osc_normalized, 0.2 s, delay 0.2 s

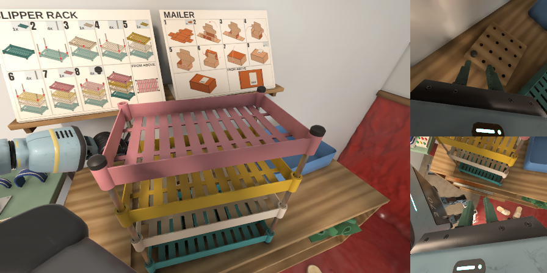R 297 -147 459, 15 55 -82, 96 -27 0, 24. L 548 507 131, 68 -9 -73, -14 -99 0, 35. Base. Head 27 36. Camera 162 40 636, 72 37 -59, 45 -89 0

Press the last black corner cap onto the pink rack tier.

[0.000, 0.000, 0.000, 0.000, 0.000, 0.000, 0.57, 0.068, 0.006, -0.071, 0.000, -0.003, 0.022, 0.36, 0.000, 0.000, 0.000, 0.000, 0.000]
